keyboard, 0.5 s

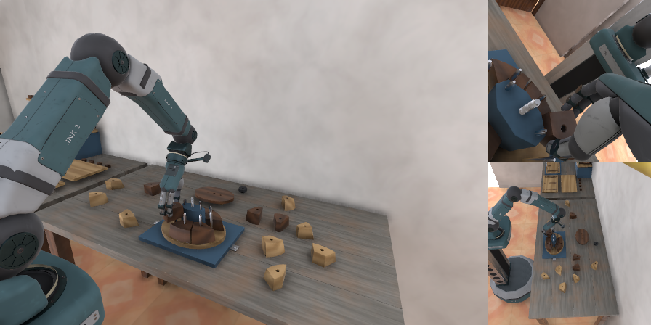R -212 402 689, -11 99 2, -16 0 -99, 43, tips 16 14 125, 24 72 125, 6 72 126. Base. Camera 514, 1 34 94, 100 -3 0

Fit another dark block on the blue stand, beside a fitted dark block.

> f8 j1 x15
